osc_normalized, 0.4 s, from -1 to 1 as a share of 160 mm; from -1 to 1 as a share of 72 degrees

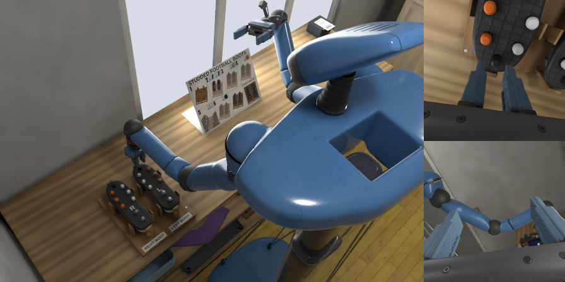R 565 -166 1445, -26 96 13, 93 29 -24, 94. L 602 335 969, 0 0 -100, -24 97 0, 25. Base. Camera -356 683 2388, 49 -38 -79, -57 -82 4

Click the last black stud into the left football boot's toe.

[0.000, 0.000, 0.000, 0.000, 0.000, 0.000, -1.00, 0.023, -0.181, 0.399, 0.003, -0.027, 0.000, 0.47, 0.000, 0.000, 0.000]
